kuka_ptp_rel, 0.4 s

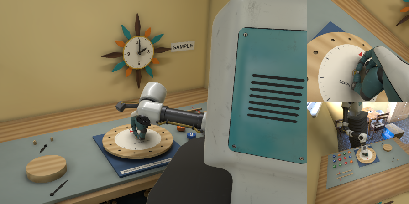R joints -2 32 97 3 -70 54, 420 -478 41, 0 0 -100, 69 -72 0, 2, tips 18 34 106, 20 57 108, 7 46 62, -10 43 56, -22 41 51. Torso joints 451. Base. Camera -18 464 590, 35 -86 -37, -93 -37 0

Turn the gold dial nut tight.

PTP_REL {A1 16.13, A2 -10.75, A3 -17.36, A4 -17.56, A5 -24.18, A6 34.26}
GRIP(0.0)
